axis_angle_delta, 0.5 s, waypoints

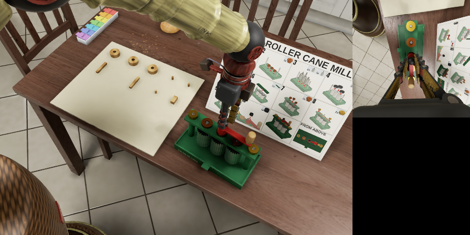R 700 0 197, 0 0 -100, 86 51 0, 19. Camera 356 -373 898, 26 51 -82, 90 -44 1

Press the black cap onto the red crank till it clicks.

position: 0.0 -0.1 -0.6; rotation: 0.26 -0.96 0.10 0.1; gripper: 1.0
